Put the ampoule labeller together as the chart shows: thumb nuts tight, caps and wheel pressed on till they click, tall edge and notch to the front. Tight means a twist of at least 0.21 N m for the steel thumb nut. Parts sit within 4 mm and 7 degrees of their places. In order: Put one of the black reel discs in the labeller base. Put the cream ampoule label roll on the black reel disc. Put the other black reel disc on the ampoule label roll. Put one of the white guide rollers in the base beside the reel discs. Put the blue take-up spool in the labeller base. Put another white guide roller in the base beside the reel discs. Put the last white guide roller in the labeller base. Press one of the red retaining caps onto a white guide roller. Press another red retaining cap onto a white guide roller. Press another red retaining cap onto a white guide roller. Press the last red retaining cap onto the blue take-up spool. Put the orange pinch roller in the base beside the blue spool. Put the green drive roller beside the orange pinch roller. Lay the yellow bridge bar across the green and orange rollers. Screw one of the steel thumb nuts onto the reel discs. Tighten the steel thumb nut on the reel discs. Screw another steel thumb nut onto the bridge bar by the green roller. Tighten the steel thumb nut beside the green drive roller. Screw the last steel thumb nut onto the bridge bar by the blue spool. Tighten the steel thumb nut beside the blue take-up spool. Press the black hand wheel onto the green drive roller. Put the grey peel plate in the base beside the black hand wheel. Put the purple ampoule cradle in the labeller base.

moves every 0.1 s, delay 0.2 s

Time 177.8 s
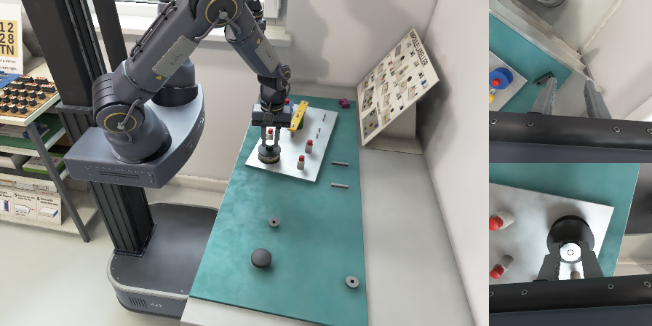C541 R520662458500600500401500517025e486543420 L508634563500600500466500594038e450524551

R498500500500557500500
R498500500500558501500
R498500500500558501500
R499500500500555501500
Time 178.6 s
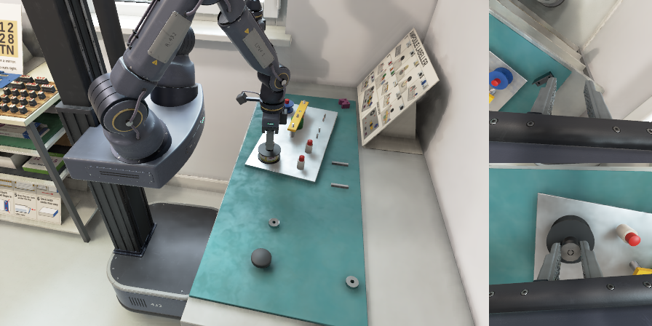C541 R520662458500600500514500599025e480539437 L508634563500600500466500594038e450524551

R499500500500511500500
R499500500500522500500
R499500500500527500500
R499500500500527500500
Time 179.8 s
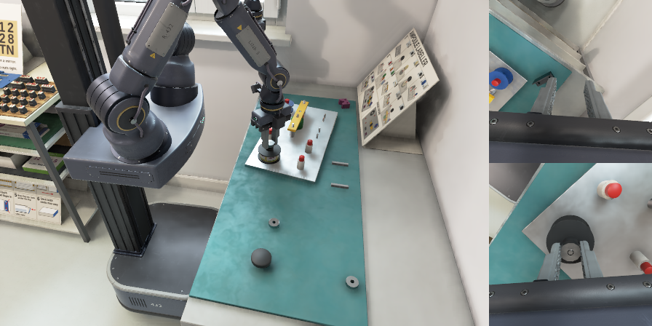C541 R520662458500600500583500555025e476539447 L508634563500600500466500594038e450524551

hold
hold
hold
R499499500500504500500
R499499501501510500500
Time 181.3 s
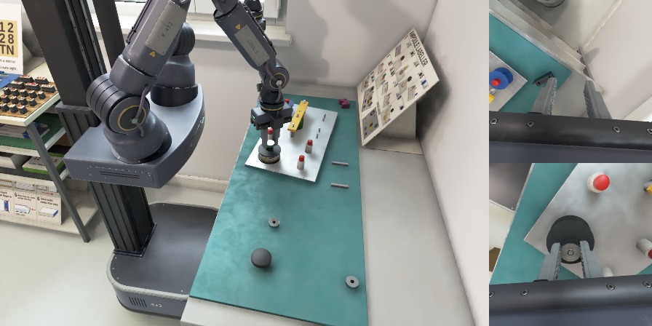C541 R520662458500600499592500540025e475539449 L508634563500600500466500594038e450524551

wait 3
R499499499500500500515
R499499499500500500507
hold
hold
R499500499500500500503
R499494499501500500500
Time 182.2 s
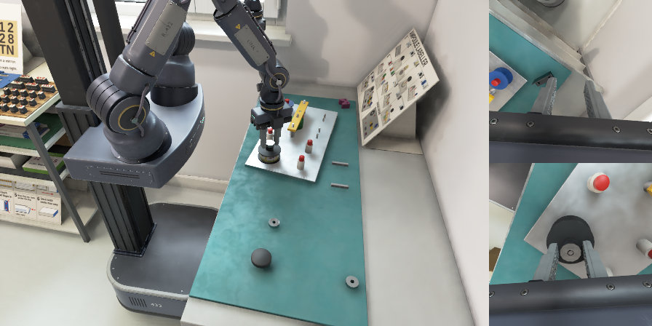C541 R520661458500600499592500540032e475539449 L508634563500600500466500594038e450524551

R500486498501500500506
R505482485501498500500
R512486466500495500500
R519492448500492500500
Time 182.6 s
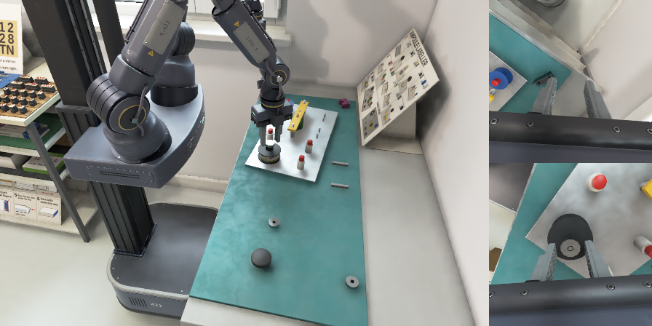C541 R520658458500600500591500540038e474537448 L508634563500600500466500594038e450524551

R522497439500489500500
R523500436500486500500
R524502435500484499500
R523504437500484499500
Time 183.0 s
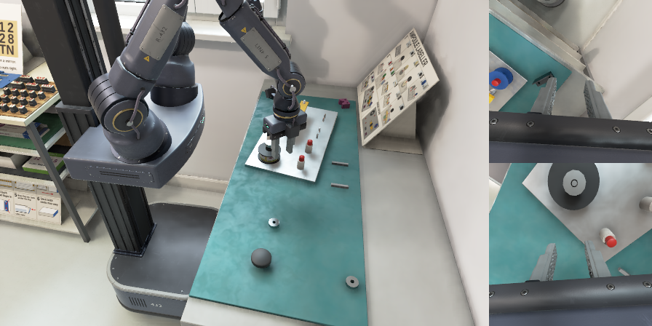C541 R528655436500600500585500552038e477536434 L508634563500600500466500594038e450524551

R524505435500483500500
R524506435500482500500
R524507435500482499500
R522508438500482499500
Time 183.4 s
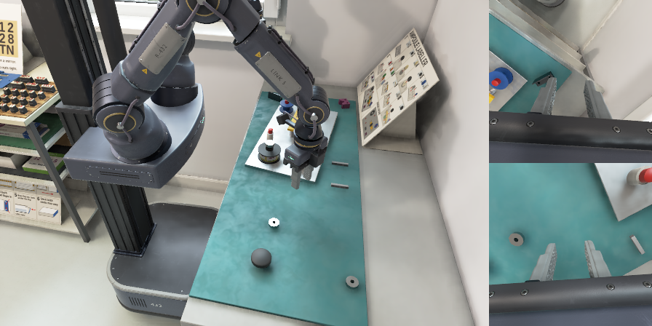C541 R539657408499600501570500572038e484541416 L508634563500600500466500594038e450524551

R523509437499482499500
R523509438500484499500
R523510438500485500500
R522512440499487500500
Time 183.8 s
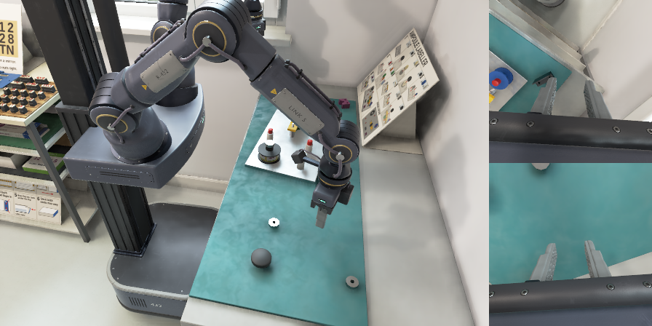C541 R549661381500600501549500587038e489552400 L508634563500600500466500594038e450524551

R521513444499489499500
R516512456500492499500
R510511471500495499500
R506508485
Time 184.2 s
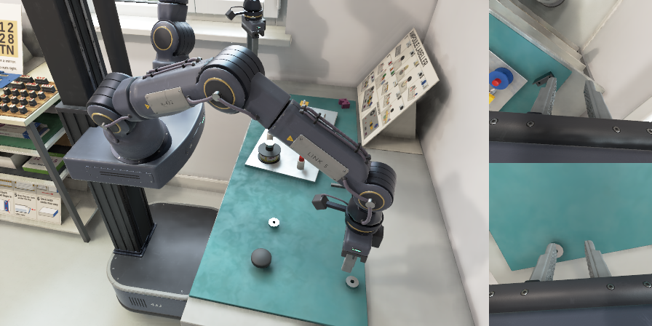C541 R558666357499600500532500595038e495569386 L508634563500600500466500594038e450524551

hold
hold
hold
hold
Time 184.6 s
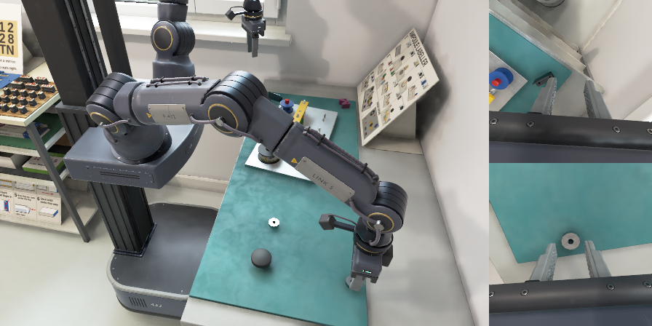C541 R561669351500600501529499596038e496579382 L508634563500600500466500594038e449524551

hold
R498507501
R497514501499501500500
R497516500
R499512500
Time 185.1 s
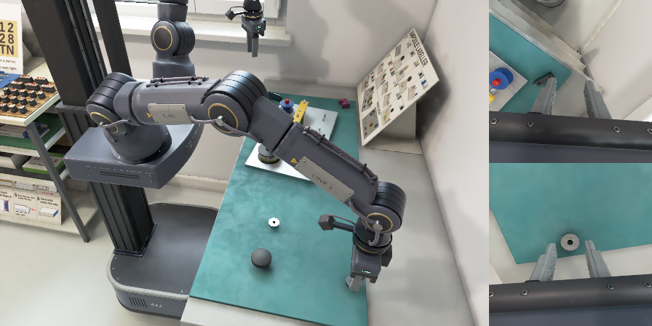C541 R560671351500600500529500596038e497579382 L508634563500600500466500594038e450524551

hold
R499501501
hold
R499499500500500500462
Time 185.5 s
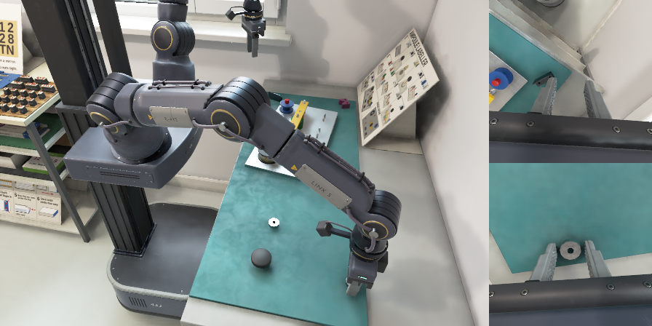C541 R560676351500600500530500595038e497582382 L508634563500600500466500594038e450524551

hold
R499500500
hold
hold
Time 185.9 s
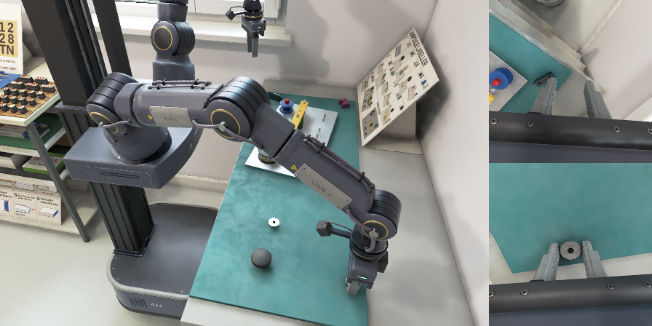C541 R560675351500600500530500595026e497582382 L508634563500600500466500594038e450524551

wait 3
R498491505500499500500
R497483512500496500500
R496477531500490499500
R492480550500485500500
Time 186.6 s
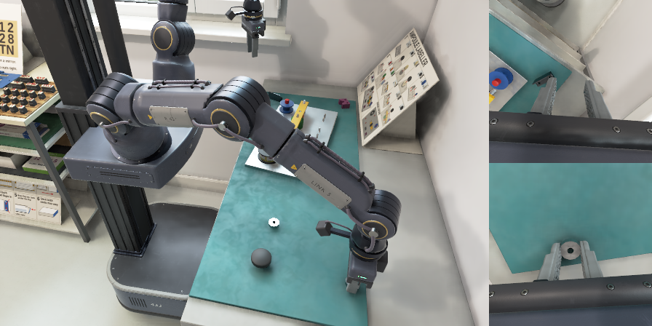C541 R560675352500600500530500596025e497580383 L508634563500600500466500594038e450524551

R490481563500480500500
R489484567500476500500
R489486567500473500500
R489488567500471501500
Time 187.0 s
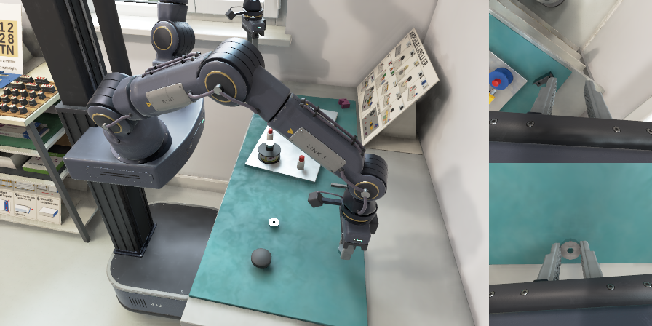C541 R557666370500600500509500600025e494565390 L508634563500600500466500594038e450524551

R489488568501469501500
R489489567501467500500
R489490567500466500500
R489491567500467500500
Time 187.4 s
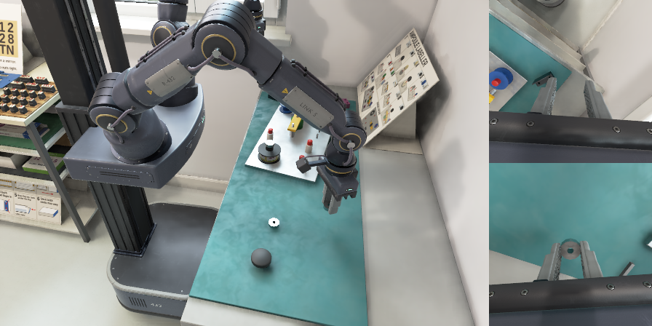C541 R553661399500600500467500595025e492554401 L508634563500600500466500594038e450524551

R489492568500467500500
R489493567500467500500
R489493567500468500500
R489493566501470500500
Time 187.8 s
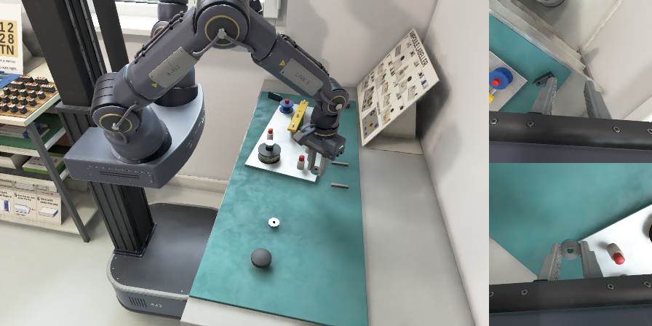C541 R549658428500600500426501567025e491549411 L508634563500600500466500594038e450524551

R489494568501471500500
R489496567500474500500
R489498566500477500500
R490499559501481500500
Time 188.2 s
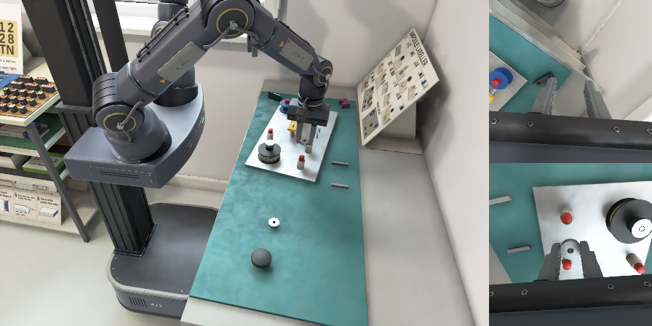C541 R545655457500600500404500527025e492549422 L508634563500600500466500594038e450524551

R492501545501487500500
R494504530501492500500
R497505515
R499503504500499499500
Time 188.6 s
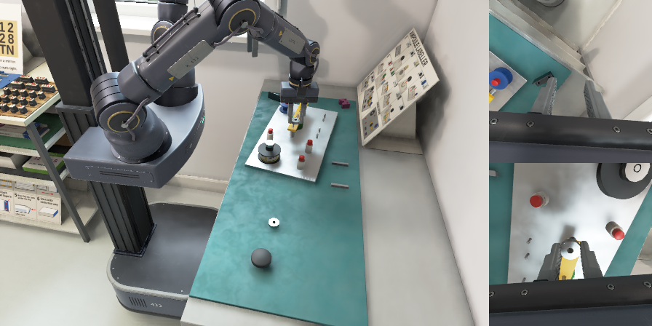C541 R541655482500600500400500499025e494554435 L508634563500600500466500594038e450524551

R499501499
hold
hold
hold
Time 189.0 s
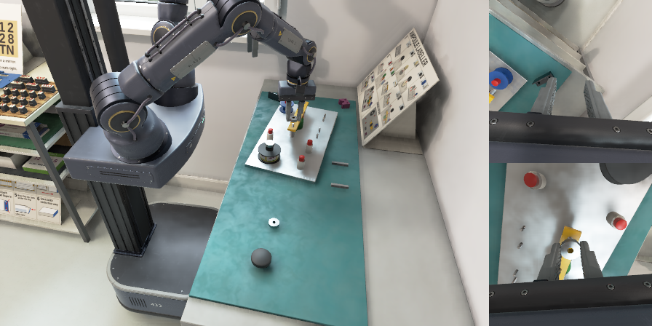C541 R540657486500600500400500495025e495555438 L508634563500600500466500594038e450524551

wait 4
R500501498
R500503498
R500503498
hold
R499500499
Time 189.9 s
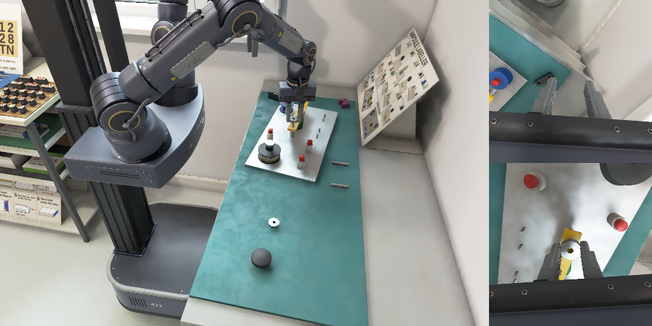C541 R541658486500600500400500496025e495556438 L508634563500600500466500594038e450524551

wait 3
R499500499
hold
R499501499
R499502499
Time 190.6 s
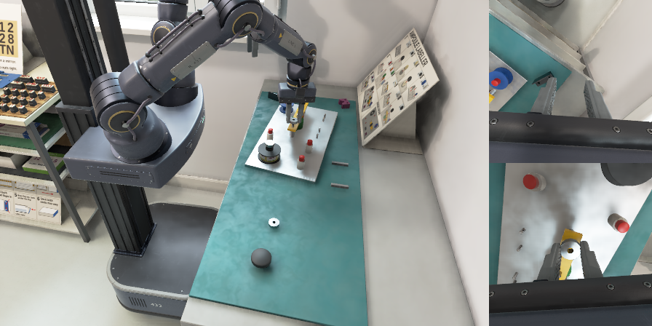C541 R541658485500600500400500496025e495556438 L508634563500600500466500594038e450524551

R499502499
R499501499
R499501499
hold
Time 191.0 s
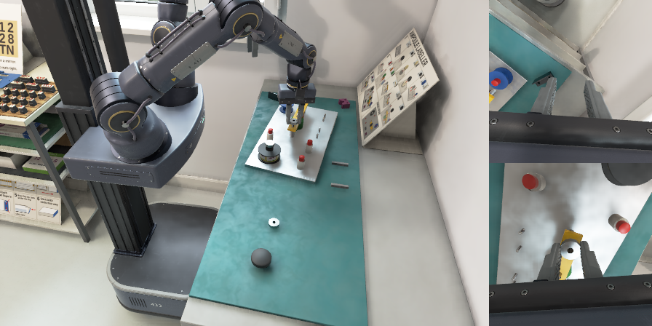C541 R541659485500600500400500496025e496556438 L508634563500600500466500594038e450524551

hold
hold
R499501499
R499503499
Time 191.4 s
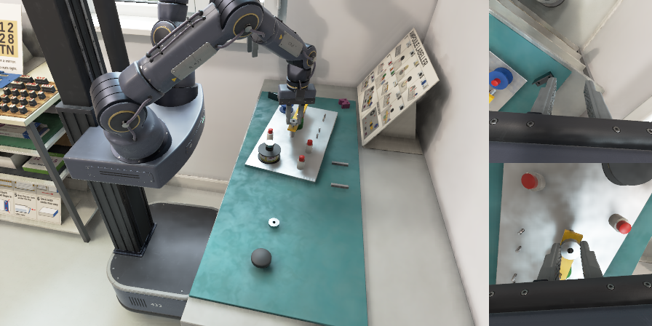C541 R541660485500600500400500496025e496557438 L508634563500600500466500594038e450524551

R499504499
R499503499500504500500
R499501499500523500500
R499501498500544500500
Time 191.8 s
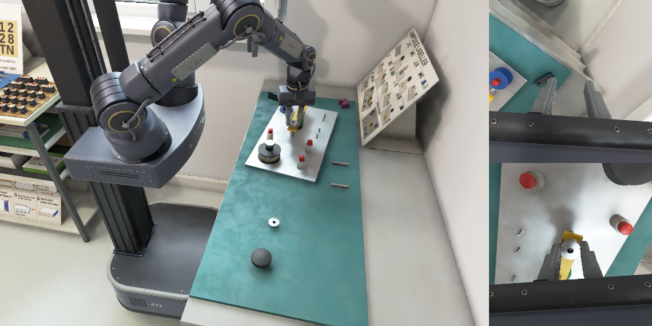C541 R541661486500600500400500496025e496557439 L508634563500600500466500594038e450524551

R499501498500554501500
R499501498500557501500
R498501499500558501500
R498501499500557501500
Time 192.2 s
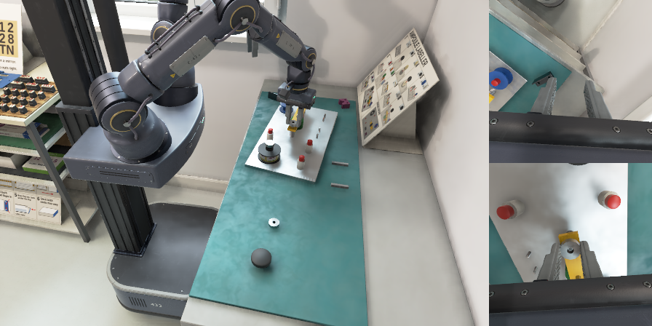C541 R541661486500600500417500556025e494556443 L508634563500600500466500594038e450524551

R498501499500557501500
R498501499500557501500
R498501499500558501500
R498501500500557501500
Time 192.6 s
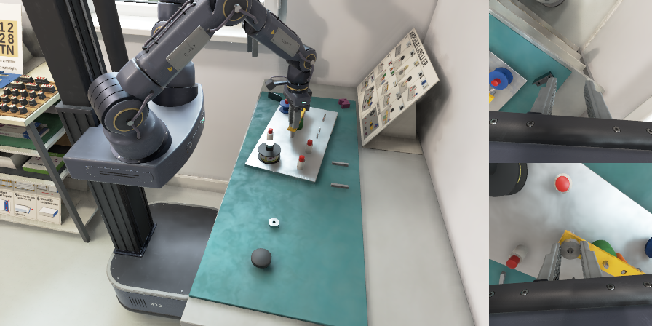C541 R541661485500600500486500599025e490554450 L508634563500600500466500594038e450524551

R498501500500558501500
R498501500500558500500
R498501500500557500500
R498501500500558501500
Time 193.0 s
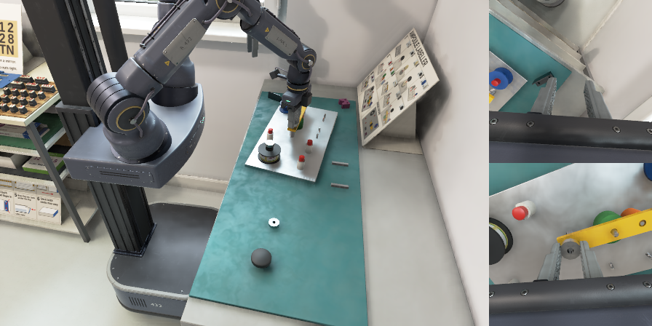C541 R541661485500600500564500577025e486553458 L508634563500600500466500594038e450524551

R498501501500558501500
R499501501500557500500
R499501501500557500500e489509523
R499501501500558500500
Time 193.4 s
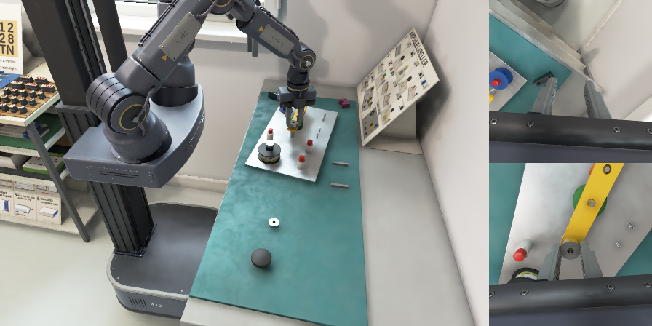C541 R541661485500600500600500504025e482554465 L508634563500600500466500594038e450524551

R499501501500557500500
R500501501500554500514
R500501501500534500509
R500501500500513500500
